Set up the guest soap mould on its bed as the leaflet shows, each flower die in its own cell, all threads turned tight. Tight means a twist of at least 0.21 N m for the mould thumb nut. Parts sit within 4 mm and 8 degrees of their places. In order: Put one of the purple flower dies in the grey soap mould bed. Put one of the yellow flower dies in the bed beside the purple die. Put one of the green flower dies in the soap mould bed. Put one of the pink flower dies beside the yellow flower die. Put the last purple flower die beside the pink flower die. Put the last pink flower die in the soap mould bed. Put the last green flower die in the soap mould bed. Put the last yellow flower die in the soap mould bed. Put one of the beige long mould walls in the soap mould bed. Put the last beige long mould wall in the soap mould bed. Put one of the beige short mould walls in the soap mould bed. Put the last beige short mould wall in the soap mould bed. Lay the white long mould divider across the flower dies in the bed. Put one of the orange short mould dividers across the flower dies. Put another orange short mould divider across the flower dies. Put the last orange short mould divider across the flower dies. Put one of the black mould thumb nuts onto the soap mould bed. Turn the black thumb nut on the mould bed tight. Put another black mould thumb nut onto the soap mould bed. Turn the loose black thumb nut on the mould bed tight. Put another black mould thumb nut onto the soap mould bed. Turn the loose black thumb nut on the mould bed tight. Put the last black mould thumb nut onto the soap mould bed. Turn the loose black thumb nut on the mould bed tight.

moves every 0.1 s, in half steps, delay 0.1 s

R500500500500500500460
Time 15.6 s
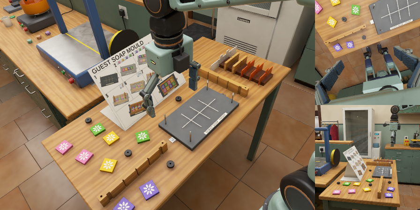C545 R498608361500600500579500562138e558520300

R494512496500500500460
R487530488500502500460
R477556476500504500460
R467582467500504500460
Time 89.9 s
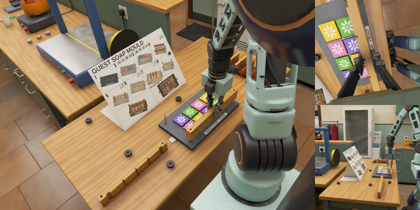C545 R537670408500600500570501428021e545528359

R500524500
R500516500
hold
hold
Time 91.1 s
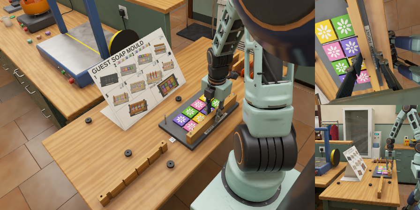C545 R537676407500600500570501428034e544530363

R469426477500500500512
R442444457
R417468440
R406488431
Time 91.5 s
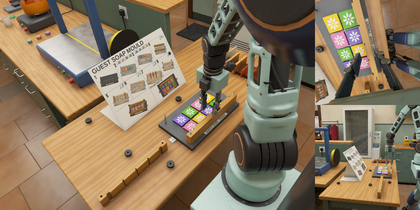C545 R532662404499600501570501428040e542524348

R403496428
R403500428
R402500426
R404500428
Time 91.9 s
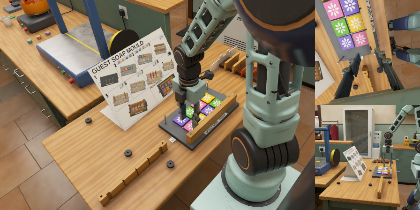C545 R508659387500600501570501428046e537522340

R403502430
R401502429
R403504428
R403508430e461512520
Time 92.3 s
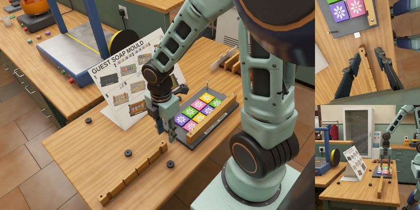C545 R486659372500600501570501428046e532522338

R403512430e452516526
R413518435
R428526445498500501500
R454530465
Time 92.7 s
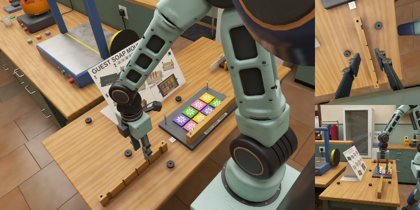C545 R468661359500600501570501428046e521526343

R475528483
R492516494
R497506499
hold
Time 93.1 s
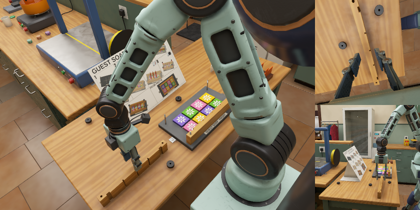C545 R459667353500600500570500428046e513529345

hold
hold
R502516499
R503534501
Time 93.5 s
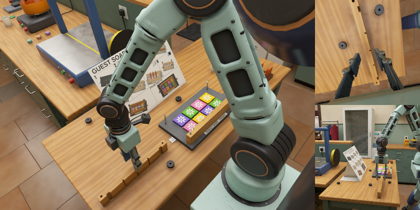C545 R459667353500600500570500428046e513529345

R501546502
R500550500
R500542500
R500532500
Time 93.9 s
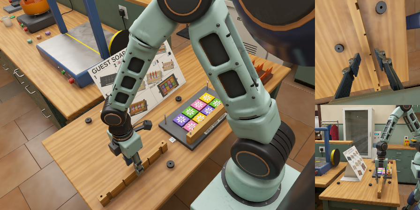C545 R459676353500600500570500428046e506533349

R500520500
R500510500500500500467
hold
R500502500
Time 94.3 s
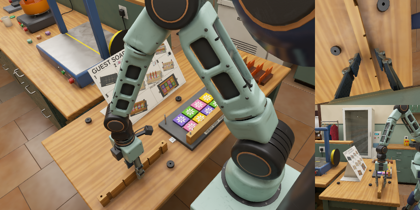C545 R459681353500600500570500428045e502536350

hold
hold
R504480505
R509458514
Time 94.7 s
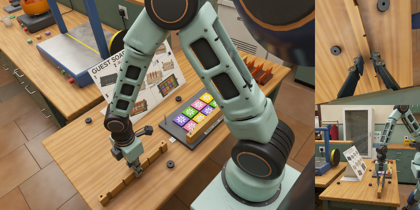C545 R459681353500600500570500428022e502536350

R523440536e566470502
R539434563e578468504
R553438585e577470502
R562450597
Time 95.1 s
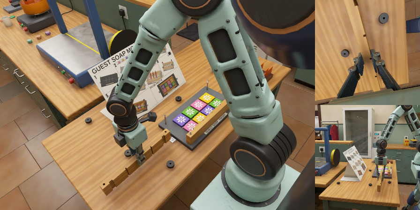C545 R464670361500600500570500429021e515530349

R567460606
R569468605
R570474609502500499500
R568478608
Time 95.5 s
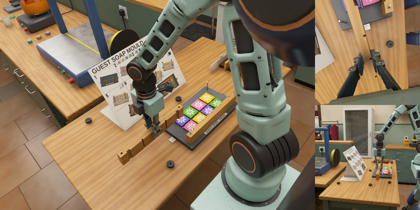C545 R479660383500600500570500429021e528526350

R568478609
R570480609
R570482609e529512539
R570486609
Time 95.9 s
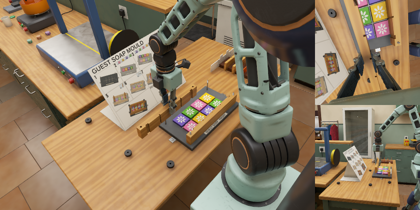C545 R495656406500600500570500429021e534527355

R565494600
R558504588
R540516560
R523522536
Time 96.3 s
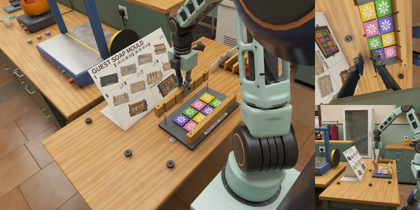C545 R508654426500600499570500429021e540531366

R507514514
hold
R499498498
hold
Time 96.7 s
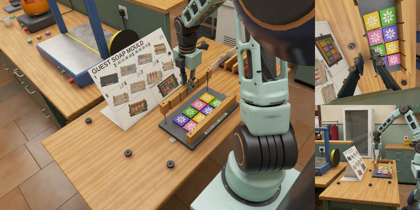C545 R513658433500600500570500428021e540534370

R500500500
R499506498
R499514498
R499514498
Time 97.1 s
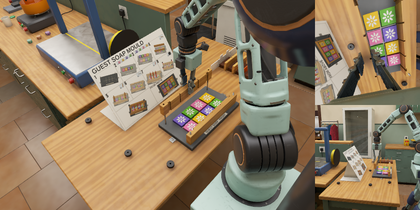C545 R513659432500600500570500428021e540534370

R500512500
R500510500
R500508500
R500504500
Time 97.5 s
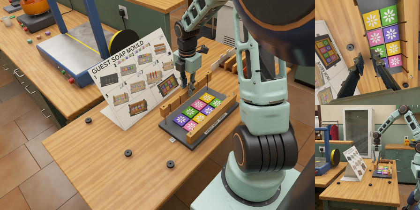C545 R513662432500600500570500428021e540535372

hold
hold
hold
R500514500
R500530500
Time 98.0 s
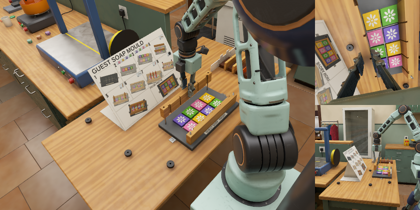C545 R513662432500600500570500428021e540535372

R500538500
R500540500
R500536500e502518523
R500532500
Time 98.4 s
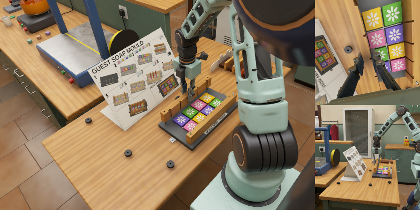C545 R513670433500600500570500428021e538539376

R500524500
R500516500
hold
hold
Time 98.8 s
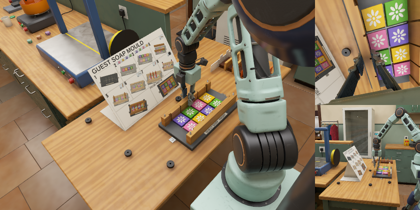C545 R513676433500600500570500428021e538542380

R499502498500500500512
hold
hold
R500500500
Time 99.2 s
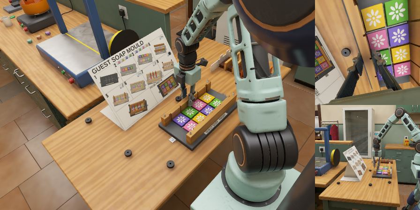C545 R513676433500600500570500428030e538542380

R500496500
R500482500
R501464502
R504440505
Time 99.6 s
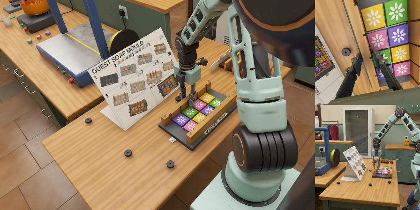C545 R513675433500600500570500428034e539541379

R510426516
R526436544
R541460573
R553482590
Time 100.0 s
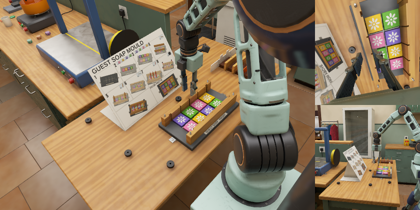C545 R516661437500600501570501429034e541536374

R553492590e527538548
R548496581
R541496568
R529498551
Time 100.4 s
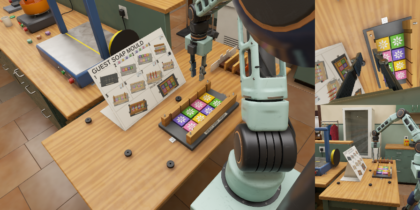C545 R527658456500600500570500429034e547544383

R520500533
R510500518
hold
hold
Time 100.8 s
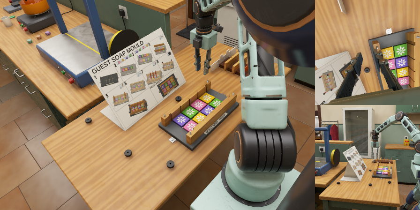C545 R532657464500600500570500429034e548549387

hold
hold
B499497500
B499492500
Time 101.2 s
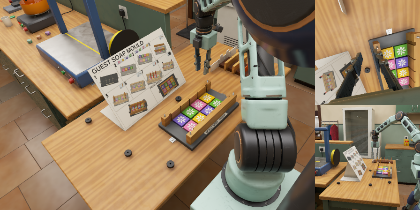C545 R532657464500600500570500429034e548548387

B498486500
B498480500
B497475500
B497471499
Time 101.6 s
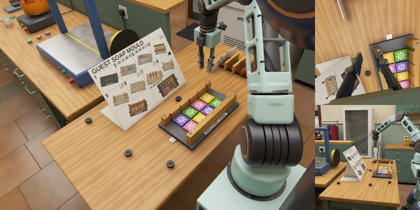C545 R538657468500600501570500429034e553548391

B497469499
B496467500
B496465500
B496464500
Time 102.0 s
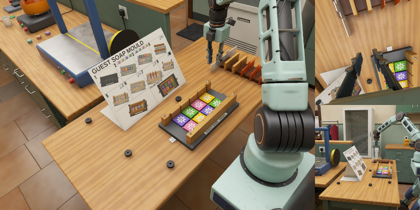C545 R549657477500600500570500428034e563548399

B497466500
R500500500 B497468500
B497471499
B497475499
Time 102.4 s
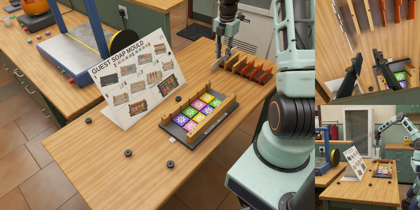C545 R561657486500600500570500428034e576548409

B497479500
B498484500
B499489500
hold
